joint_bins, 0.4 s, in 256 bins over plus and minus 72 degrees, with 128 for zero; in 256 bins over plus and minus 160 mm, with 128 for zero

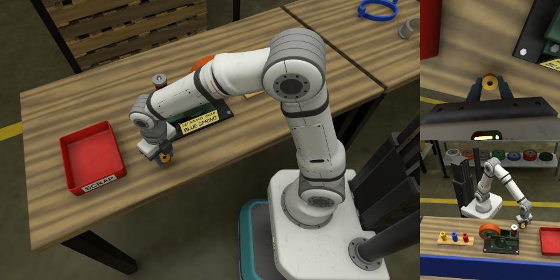R joints 13 16 110 0 53 -152, 518 -105 31, 0 -1 -100, -65 -76 1, 35. Torso joints 302. Base. Camera 320 321 741, 6 -57 -82, -100 -3 -6

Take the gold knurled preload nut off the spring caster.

128 130 130 128 124 128 60 128 128 128 128
